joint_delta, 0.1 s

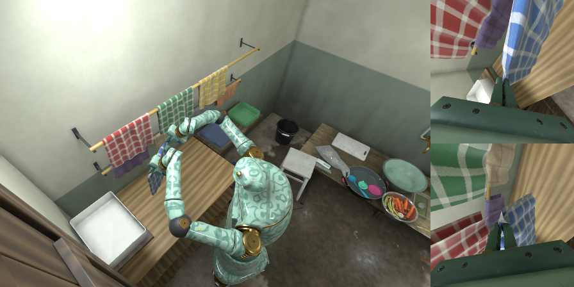R joints 115 45 -75 105 115 -118 10, 544 -224 1290, 64 -4 -77, -77 5 -64, 8. L joints 121 8 -85 80 111 -108 12, 566 -13 1288, 63 -4 -77, -77 5 -63, 3. Torso joints 360. Base. Camera 188 573 2275, 7 -64 -76, -99 -16 4

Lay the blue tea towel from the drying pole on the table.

R484504461521490498572497 L436502516480453548409502 B500500500
